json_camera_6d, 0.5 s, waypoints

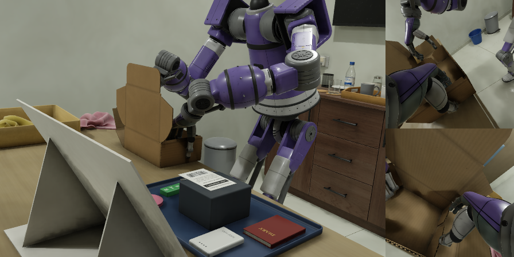R -168 -27 1400, -1 97 26, -83 14 -54, 70, tips 15 6 125, 21 92 126, 4 90 125, -12 89 121. L -31 71 1257, -5 97 25, 56 23 -80, 42, tips 15 -18 124, 21 -76 126, 4 -75 125, -13 -76 122. Base. Camera 417, 4 -97 -25
{"right": {"position": [-0.168, -0.027, 1.400], "rotation": [0.561, 0.222, -0.798, -0.828, 0.136, -0.544], "gripper": 0.070, "thumb": [0.015, 0.006, 0.125], "index": [0.021, 0.092, 0.126], "middle": [0.004, 0.090, 0.125], "ring": [-0.012, 0.089, 0.121]}, "left": {"position": [-0.031, 0.071, 1.257], "rotation": [0.828, -0.101, 0.551, 0.559, 0.230, -0.797], "gripper": 0.042, "thumb": [0.015, -0.018, 0.124], "index": [0.021, -0.076, 0.126], "middle": [0.004, -0.075, 0.125], "ring": [-0.013, -0.076, 0.122]}, "base": [0.000, 0.000, 0.000]}

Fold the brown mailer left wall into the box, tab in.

{"right": {"position": [-0.169, -0.022, 1.401], "rotation": [0.560, 0.227, -0.797, -0.828, 0.116, -0.549], "gripper": 0.064, "thumb": [0.015, 0.009, 0.125], "index": [0.021, 0.089, 0.125], "middle": [0.004, 0.088, 0.125], "ring": [-0.012, 0.089, 0.121]}, "left": {"position": [-0.032, 0.071, 1.258], "rotation": [0.828, -0.101, 0.551, 0.559, 0.229, -0.797], "gripper": 0.039, "thumb": [0.015, -0.021, 0.124], "index": [0.021, -0.075, 0.125], "middle": [0.004, -0.075, 0.125], "ring": [-0.013, -0.076, 0.122]}, "base": [0.000, 0.000, 0.000]}
